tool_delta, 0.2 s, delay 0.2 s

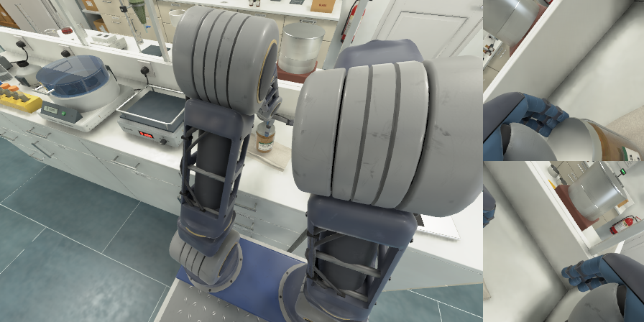R 251 389 472, 0 100 0, 18 0 98, 81, tips 13 -11 103, 18 87 105, 3 89 106, -10 90 102. L 107 510 548, 0 100 0, -26 0 -96, 61, tips 11 -4 105, 18 -76 106, 3 -80 105, -10 -79 102. Camera 636, 0 80 60, 100 0 0

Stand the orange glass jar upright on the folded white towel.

R500500500t500500500i500502500m500500500r500500501 L500500503500500500485t500468494i498515500m501512499r502508500
